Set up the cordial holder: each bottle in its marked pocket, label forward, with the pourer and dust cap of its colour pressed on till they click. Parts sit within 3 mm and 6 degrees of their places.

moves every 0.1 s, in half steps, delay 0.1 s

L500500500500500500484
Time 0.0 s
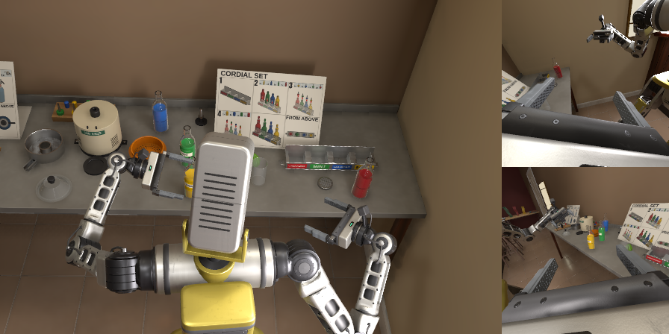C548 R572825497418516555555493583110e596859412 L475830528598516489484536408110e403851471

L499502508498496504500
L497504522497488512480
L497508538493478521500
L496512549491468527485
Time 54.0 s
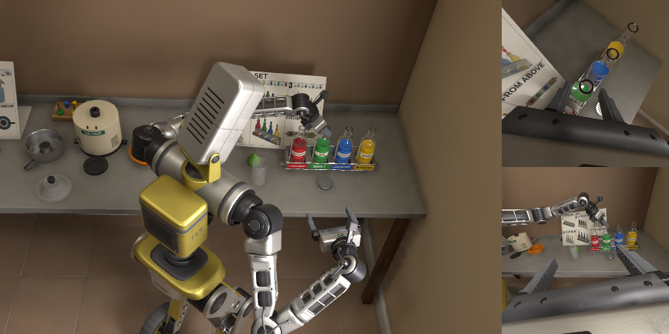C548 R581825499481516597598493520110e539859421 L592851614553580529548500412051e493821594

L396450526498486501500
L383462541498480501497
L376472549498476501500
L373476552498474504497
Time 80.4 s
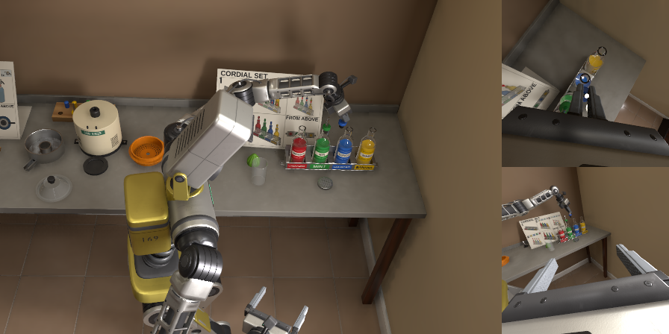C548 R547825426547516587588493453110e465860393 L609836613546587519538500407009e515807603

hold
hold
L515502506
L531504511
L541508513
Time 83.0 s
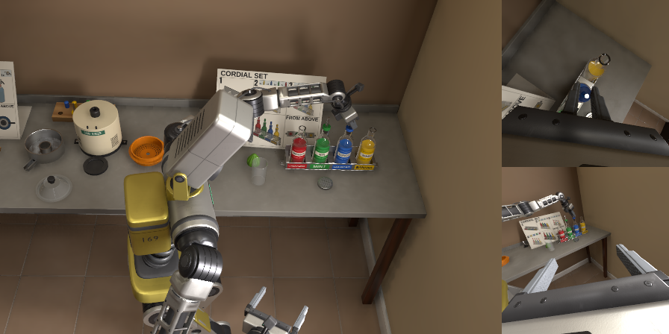C548 R547825426547516587588493453110e465860393 L618846616546587519538500407026e522809596

hold
L499496498
L489478496
L477454493
L467426490
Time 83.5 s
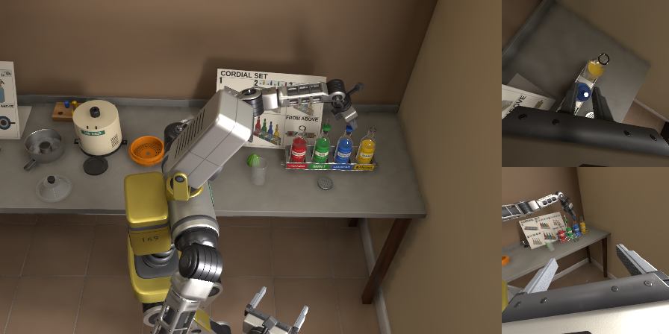C548 R547825426547516587588493453110e465860393 L618844616546587519538500407026e521809597

L457410493
L427426504500498500500
L395460519498496501500
L377500528498496501500
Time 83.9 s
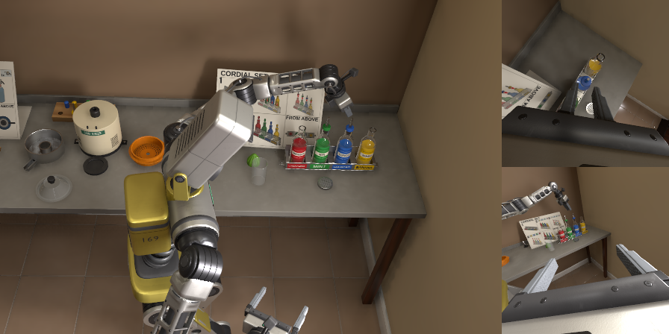C548 R547825426547516587588493453110e465860393 L607828614547586520538500408026e513803604

L374526530498496501500
L372538532498496501500
L371538530498496501500
L371538530498496501500
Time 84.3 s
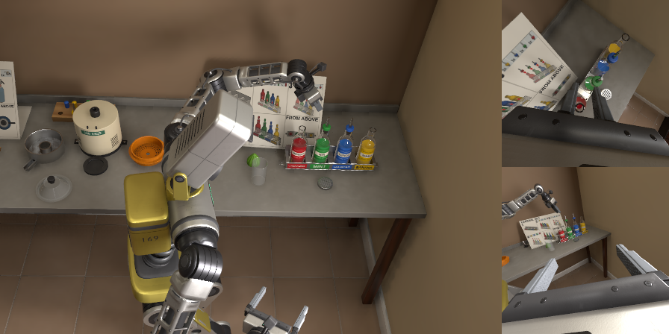C548 R547825426547516587588493453110e465860393 L580830621546586521541500409026e487807617

L371538530498496501500
L371538530500496500500
L372538532501496502500
L378536530500496503500e373476468
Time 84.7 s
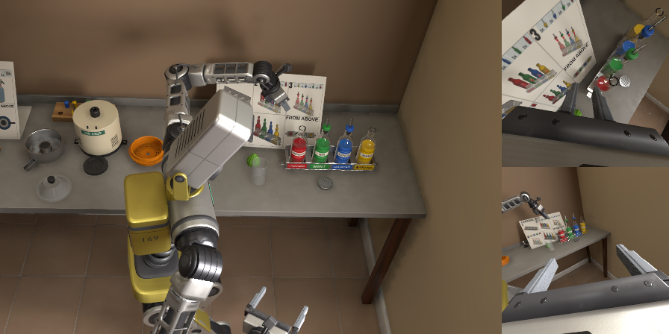C548 R547825426547516587588493453110e465860393 L552838627546586522544500410026e456805619

L390532525e389480460
L418524519
L444516513498498501500
L472508507
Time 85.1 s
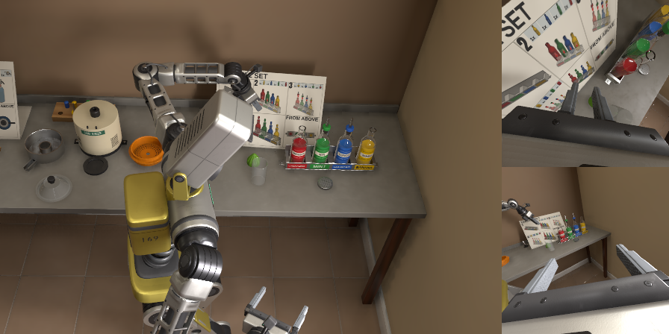C548 R547825426547516587588493453110e465860393 L529845633545586523546500411026e433800612

hold
hold
hold
B500500505
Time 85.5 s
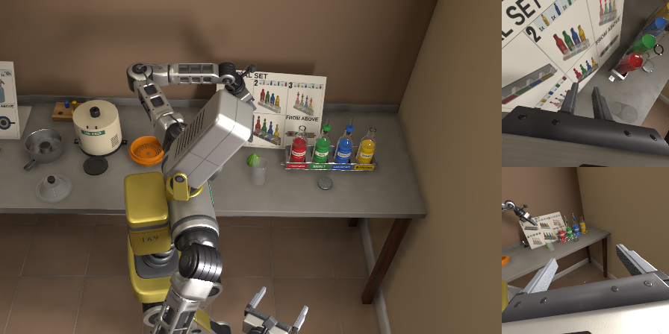C548 R547825426547516587588493453110e465860393 L526846633544587523547500411026e430799610

B500500519
L498500501 B500500537
R501500502 B500500551
L498500501 B500500558
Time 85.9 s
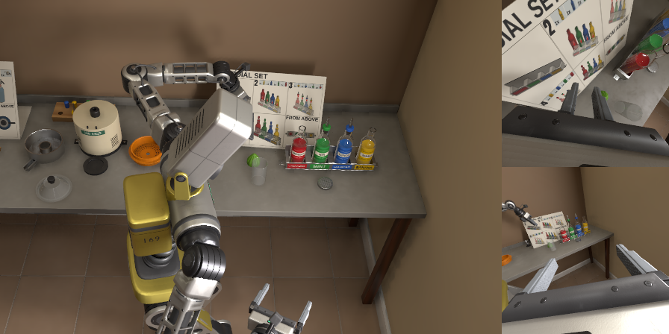C548 R550825430542516589591493458110e470860393 L517846637543587526551500414026e423799607

L498500501 B500500556
B500500546
B500500529
L502500499 B498500512
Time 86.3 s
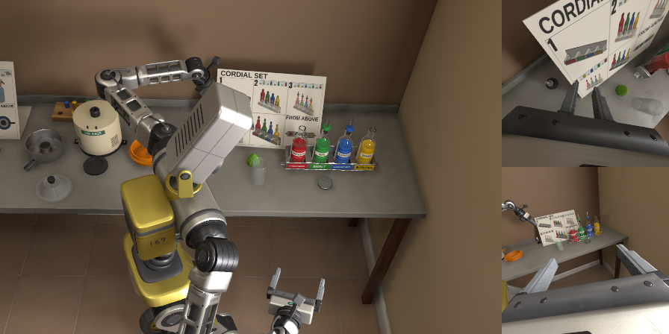C548 R559825445527516595596493474110e486860394 L492846643538587532565500424026e404799598

R499500498 L504500499 B488500507
B472500513
B458499522
B451499527
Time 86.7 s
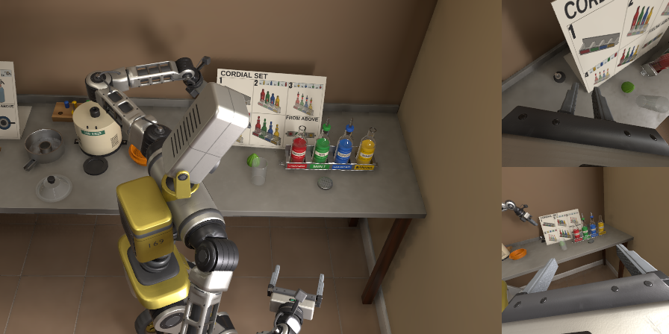C548 R556826446523516596597493478110e485860393 L482846642537587533568500426026e395799594

B452499526
L500500500 B461499521
B476499513
L506502501
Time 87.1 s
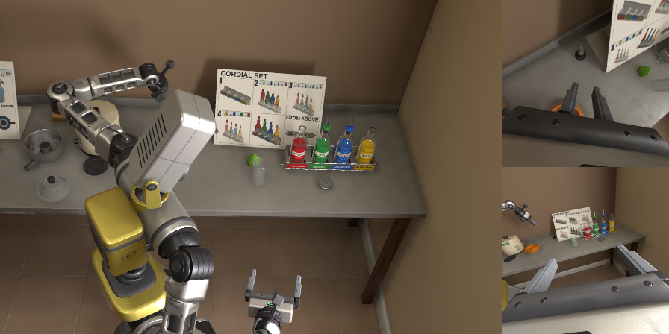C548 R540825443516516597599492485110e474860385 L452846632534587536573500432026e370799579

hold
L504502502
hold
hold
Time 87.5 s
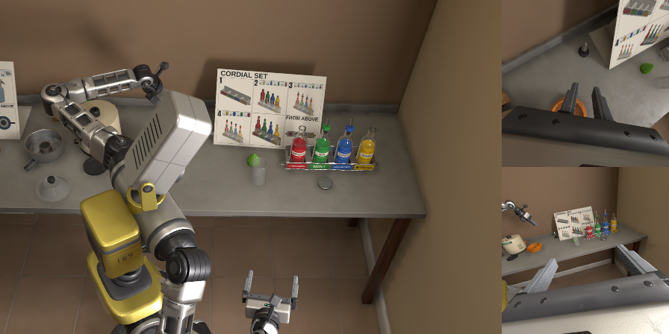C548 R540825443515516598599493486110e473860384 L450846632534587537573500432026e368799577

hold
L478502505500498500500
L452504510
L421506516500494500500
